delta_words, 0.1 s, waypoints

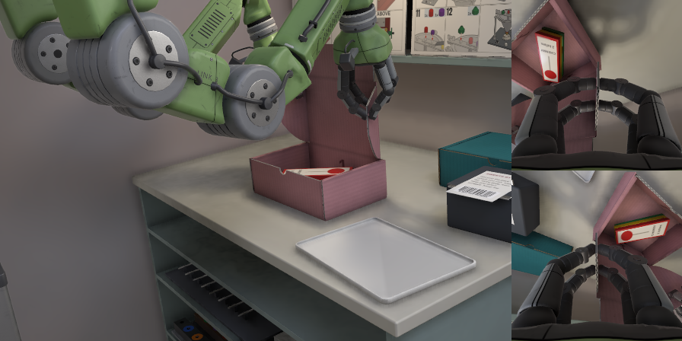R 178 210 990, 13 96 25, -90 0 44, 0, tips 19 -7 146, 18 7 146, -18 7 146, -18 -7 146. L 51 225 1200, 28 96 0, -2 0 100, 0, tips 18 8 130, 18 -6 130, -18 -7 130, -18 7 130. Base. Camera 1273, -3 29 96, 99 12 0

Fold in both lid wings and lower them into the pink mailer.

R left 6 down 1 away 2 tipaway 1 cw 9t500513493i500483491m500481490r500518490 L left 1 down 1 near 6 ccw 8 tipright 1 open 1t500494496i500511492m500512493r500488493 B500500500
